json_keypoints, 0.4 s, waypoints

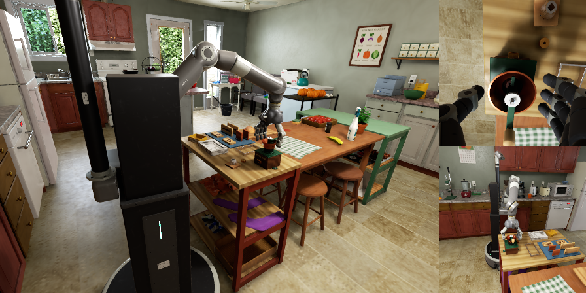R 95 -648 950, 2 0 -100, 99 17 2, 103, tips 0 -64 176, 30 62 178, 0 62 178, -30 62 178. Base. Camera -796 77 1362, 83 -40 -38, -42 -91 3
{"arm": {"points": [92.8, -647.8, 1069.9, 34.3, -658.0, 948.8, 155.5, -637.4, 951.0], "thumb": [0.0, -64.2, 175.6], "index": [30.3, 61.8, 178.0], "middle": [0.0, 61.9, 178.0], "ring": [-30.3, 61.8, 177.9]}, "base": [0.0, 0.0, 0.000]}

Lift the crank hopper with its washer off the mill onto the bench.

{"arm": {"points": [93.0, -647.7, 1070.0, 47.1, -655.9, 949.2, 143.0, -639.6, 950.9], "thumb": [0.0, -51.9, 175.6], "index": [30.3, 47.6, 178.0], "middle": [0.0, 47.7, 178.0], "ring": [-30.3, 47.2, 177.9]}}
